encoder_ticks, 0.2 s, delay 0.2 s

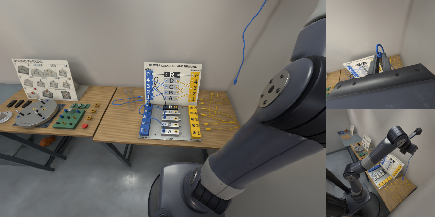R joints 27 16 29 20 86 -19, 534 -156 630, 78 -2 -62, -1 -100 1, 12. Torso joints 502. Base. Camera 17 158 662, 63 4 -78, 6 -100 0
2355,2235,2380,2273,3027,1831,12,502,0,0,2048

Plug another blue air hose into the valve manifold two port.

2355,2235,2380,2273,3026,1831,0,502,0,0,2048
